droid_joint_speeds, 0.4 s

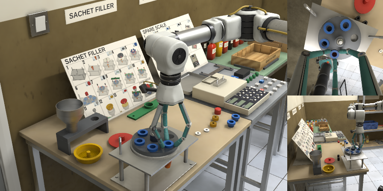R joints 82 60 -86 105 -95 88 -5, 470 -250 140, 0 0 -100, -64 -76 0, 32, tips 0 -24 200, 18 11 199, -20 11 199. Torso joints 429. Base. Camera 371 715 776, 16 -88 -44, -98 -18 -1

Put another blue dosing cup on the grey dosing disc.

[0.00, 0.00, 0.00, 0.00, 0.00, 0.00, 0.00, 0.74, 0.000, -0.007, 0.000, 0.020, 0.012, -0.001, -0.007, 0.006, 0.000, 0.000, 0.000, 0.000, 0.000]
